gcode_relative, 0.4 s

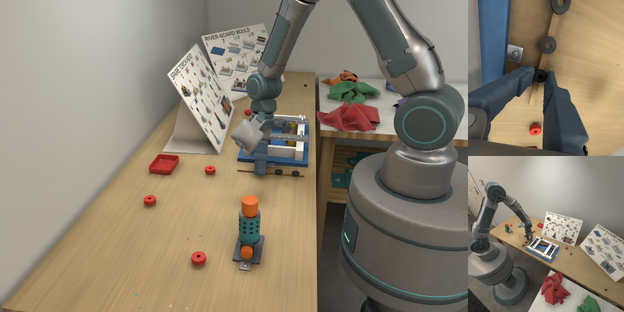R 408 -152 16, 0 17 -99, 5 98 17, 22. Base. Camera 355 831 598, 12 -87 -48, -99 -13 0

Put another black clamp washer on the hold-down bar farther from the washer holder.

G91 G1 X4.4 Y-25.5 Z46.9 A0.0 B0.0 C0.0 S0.0
